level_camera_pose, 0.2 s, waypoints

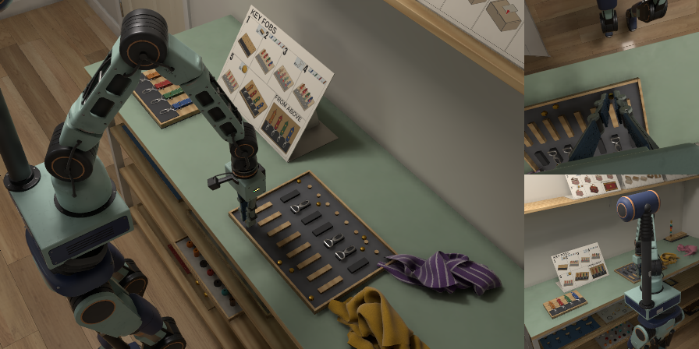R -39 1310 1101, 3 100 2, -58 0 82, 12. Base. Camera 2211, 0 72 69, 100 0 0
R490827525503600502442500582012 B500500500

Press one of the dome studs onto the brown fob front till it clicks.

R490824525503600502442499582007
